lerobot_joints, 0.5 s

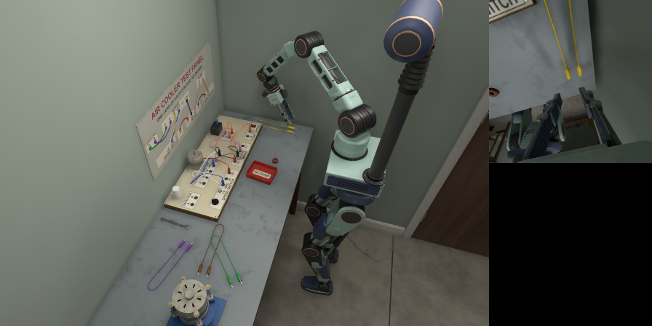R joints 38 54 4 86 -20 68 -20, 349 -314 99, -51 3 -86, -5 -100 -1, 44. Torso joints 428. Base. Camera 92 1110 1245, 24 -65 -72, -95 -32 -2
{"j1.pos": 38.0, "j2.pos": 54.1, "j3.pos": 4.4, "j4.pos": 86.0, "j5.pos": -20.3, "j6.pos": 68.3, "j7.pos": -19.5, "grip.pos": 32, "t1.pos": 427.9, "forward.pos": 0.0, "left.pos": 0.0, "turn_left.pos": 0.0}

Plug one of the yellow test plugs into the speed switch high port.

{"j1.pos": 32.9, "j2.pos": 70.1, "j3.pos": 1.6, "j4.pos": 66.7, "j5.pos": -21.9, "j6.pos": 86.2, "j7.pos": -19.3, "grip.pos": 32, "t1.pos": 427.9, "forward.pos": 0.0, "left.pos": -0.2, "turn_left.pos": 0.0}
